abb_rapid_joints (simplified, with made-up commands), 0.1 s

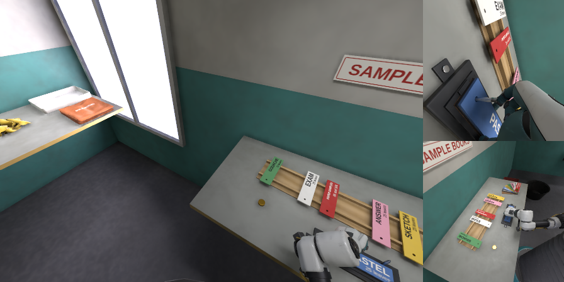R joints -13 12 116 -33 -81 17, 319 -410 28, -23 -52 -82, 91 -42 1, 30, tips 15 16 124, 15 76 125, 6 45 63, -10 42 56, -22 42 51. Torso joints 409. Base. Camera 78 8 662, 76 11 -64, 14 -99 0
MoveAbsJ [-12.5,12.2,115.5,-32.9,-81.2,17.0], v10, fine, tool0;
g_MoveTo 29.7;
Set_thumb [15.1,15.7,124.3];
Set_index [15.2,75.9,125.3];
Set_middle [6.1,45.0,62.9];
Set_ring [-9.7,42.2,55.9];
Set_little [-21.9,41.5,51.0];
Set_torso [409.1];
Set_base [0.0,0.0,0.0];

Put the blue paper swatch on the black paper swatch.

g_MoveTo 32.4;
Set_thumb [14.2,12.7,124.3];
Set_index [15.2,78.9,125.3];
Set_middle [6.1,45.1,63.0];
Set_ring [-9.8,41.7,56.4];
Set_little [-21.3,40.8,51.6];
Set_base [0.0,-0.1,0.0];
